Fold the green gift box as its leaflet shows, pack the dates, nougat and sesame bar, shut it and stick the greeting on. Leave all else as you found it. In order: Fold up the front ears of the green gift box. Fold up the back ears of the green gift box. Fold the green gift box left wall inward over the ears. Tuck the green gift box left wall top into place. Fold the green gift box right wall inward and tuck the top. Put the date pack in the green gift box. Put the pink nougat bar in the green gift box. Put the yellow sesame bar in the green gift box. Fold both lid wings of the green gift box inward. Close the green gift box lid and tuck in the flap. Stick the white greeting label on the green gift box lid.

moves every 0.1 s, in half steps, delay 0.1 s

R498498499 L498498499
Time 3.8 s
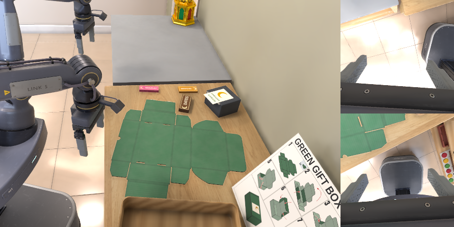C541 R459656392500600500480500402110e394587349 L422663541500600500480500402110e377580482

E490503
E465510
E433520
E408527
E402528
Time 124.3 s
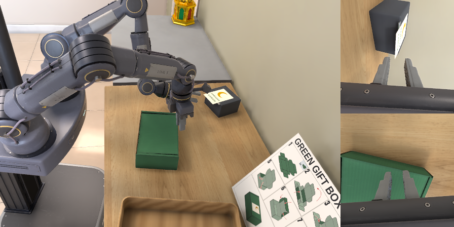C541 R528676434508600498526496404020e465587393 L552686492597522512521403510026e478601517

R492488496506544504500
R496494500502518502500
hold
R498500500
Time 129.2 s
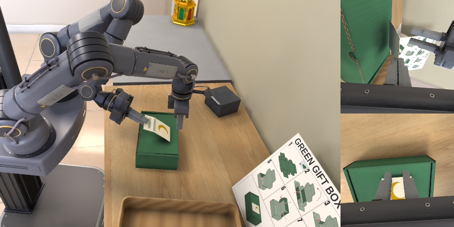C541 R526674434505600500500500400020e464586393 L497674434590529466531405500000e474593486

hold
hold
hold
hold
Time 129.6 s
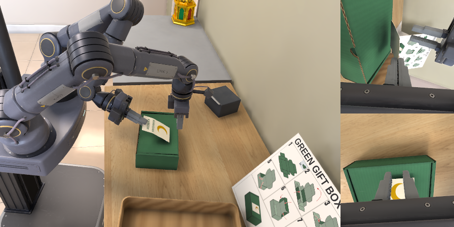C541 R526674434505600500500500400020e464586393 L496674433589529466531405500000e474593485

L500500502
hold
L498498502
hold
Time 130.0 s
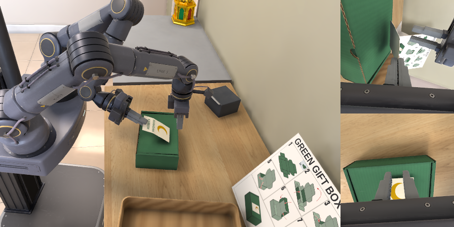C541 R526674434505600500500500400020e464586393 L497675434589529466531405500000e474593485

hold
R486514501 L498514500
R476528499 L498528500
R468536500 L498536500
R468532500 L498534500
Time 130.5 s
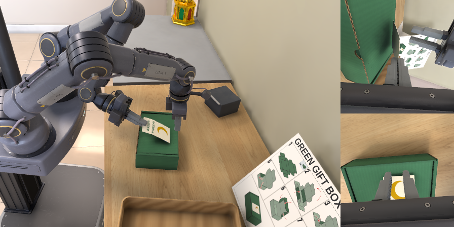C541 R524677434505600500500500400020e463585393 L497677434589529466531405500000e475596484

R468532500 L498534500
R470532500500498500500 L498534502
R482520501 L498522500
R492506500
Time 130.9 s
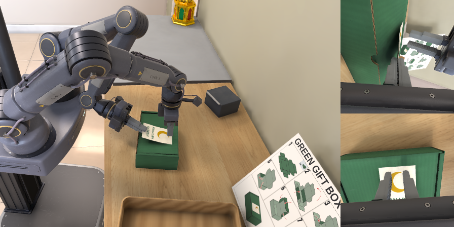C541 R518684434505600500500500400020e463585392 L496685434589529466531405500000e479603480

hold
hold
hold
hold
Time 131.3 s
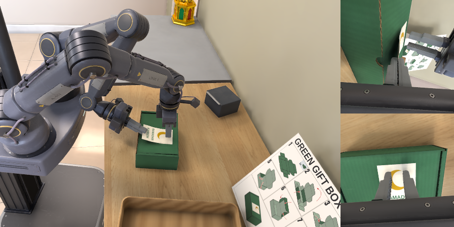C541 R517685434505600500501500400020e463585392 L496686434590529466531405500000e479604479

R496510502
R496520502
R496530502
R498530500
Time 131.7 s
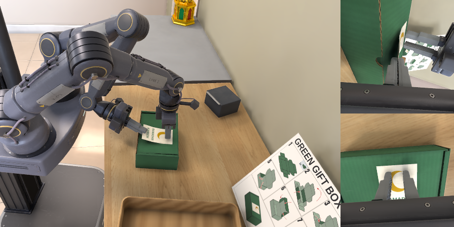C541 R517688434505600500501500400020e463585393 L496686434589529466531405500000e479604479

R498520500
L498500500500500500512
hold
hold
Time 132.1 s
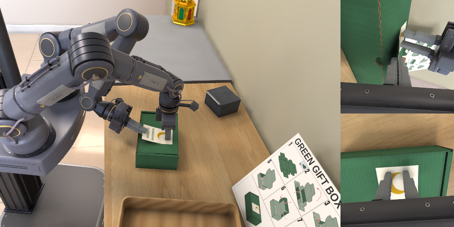C541 R517689434505600500501500400020e464586393 L497686434590529466530405499001e479604479

hold
hold
hold
hold
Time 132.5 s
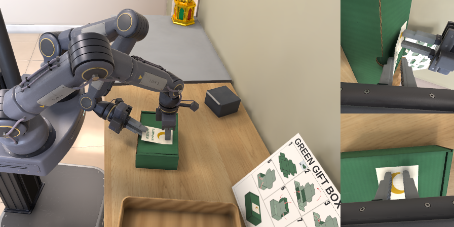C541 R517689434505600500501500400020e464587393 L496686434590529466530405500012e479604479

hold
L496496502
L483490511
R498514498 L471484526
R498502498 L479486553
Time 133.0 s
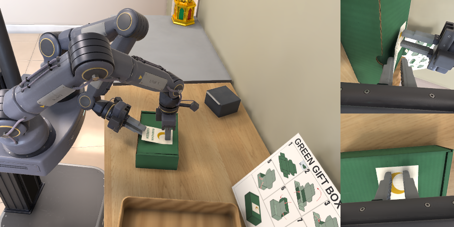C541 R517689434505600500501500400020e464587393 L494685435589529466531405500012e479604480

R492488498 L498490578500500500528e501482548
R462488498 L515492597
R434494500 L522492603
R444514499 L528494605
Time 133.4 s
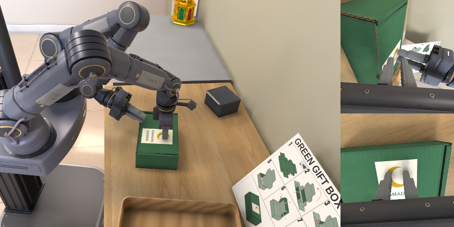C541 R513688434505600500501500400020e462585393 L495683451589529466531405500014e479600489

R476524499 L534494604
R496520500 L536496604
L536496606e463464588
L536494606
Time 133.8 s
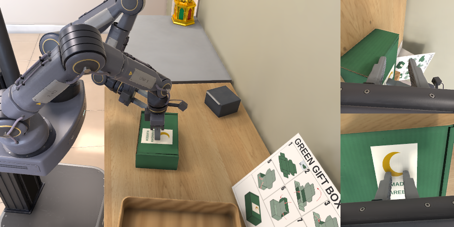C541 R508690434505600500501500400020e460582392 L502682473589529466531405500040e476594509

L534494598
L522496565
R498514500 L507498524
R498500500
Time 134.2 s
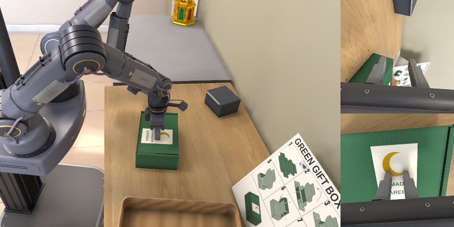C541 R508690434505600500501500400020e460582392 L507681489589529466531405500040e468589523

R492488500
R464486498e481482489
R436494498e473474489
R446514497e486486497 L496498498
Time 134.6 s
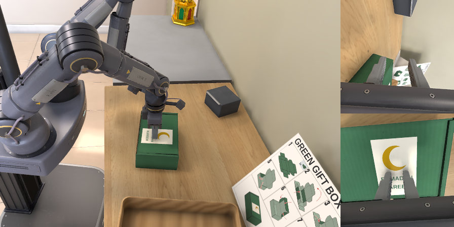C541 R503688434505600500501500400020e458580391 L508681489589529466531405500040e467588524

R476526499e504502506
R496522500
R498516500
hold
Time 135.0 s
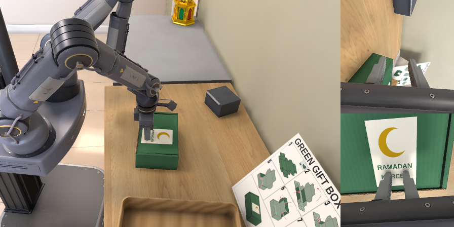C541 R499690433505600500501500400020e456578391 L507681489589529466531405500040e468588523

hold
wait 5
L500498498
L500498496
hold
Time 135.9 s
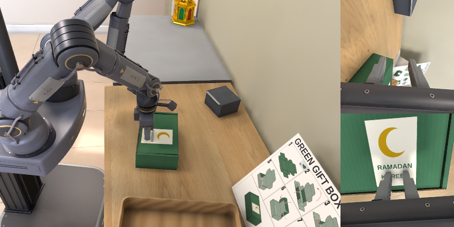C541 R499690433505600500501500400020e456579391 L507681489589529466531405500040e468588523

hold
hold
R498494500
R498472492500500498520
R492460458500500498500
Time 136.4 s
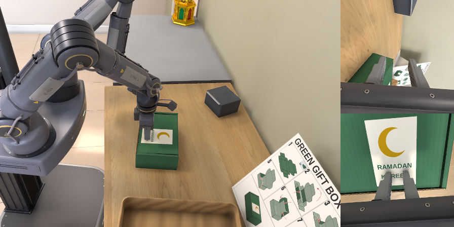C541 R499689433505600500501500400020e456579391 L508681489589529466531405500040e468588523

R482462421
R480468399
R480470395
R480470397
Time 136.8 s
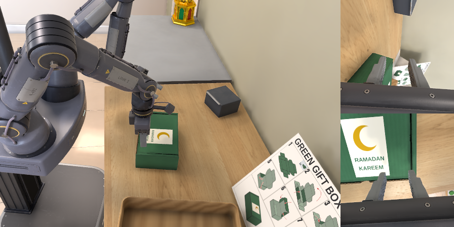C541 R496682418506600500501500400040e447573382 L508681489589529466531405500040e467588523

R478472397
R478472397
R481472403
R487482439
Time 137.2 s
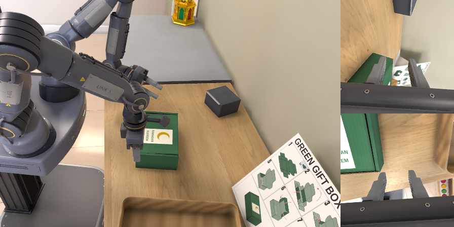C541 R492676396506600500501500400040e434569371 L508681489589529466531405500040e468588523

R493494478
R498500498
R500498500500500500500
hold
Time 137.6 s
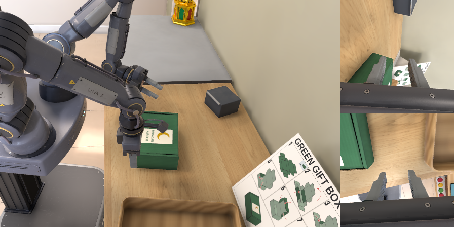C541 R490675391505600500501500400040e429568369 L508681489589529466531405500040e468588523

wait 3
R498500502
hold
hold
R500500500
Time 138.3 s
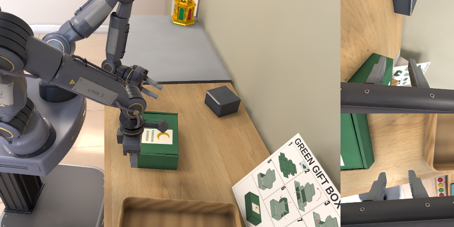C541 R491674391505600500500500400040e430568369 L508681489589529466531405500040e468588523

hold
hold
hold
hold
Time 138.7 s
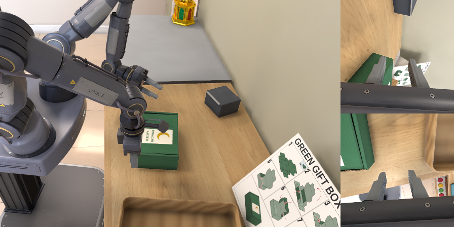C541 R491675391505600500501500400040e430568369 L508681489589529466531405500040e468588523

hold
hold
hold
hold
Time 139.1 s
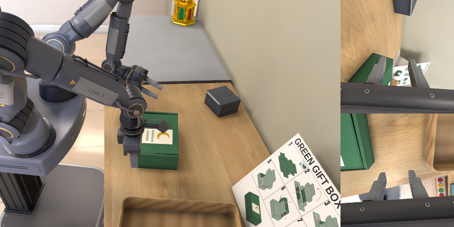C541 R491675391505600500501500400040e430568369 L508681489589529466531405500040e468588523

hold
hold
hold
hold
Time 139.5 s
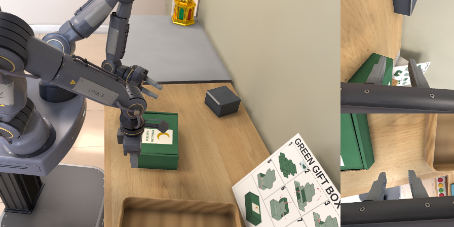C541 R491675391505600500500500400040e430568369 L508681489589529466531405500040e468588523

done
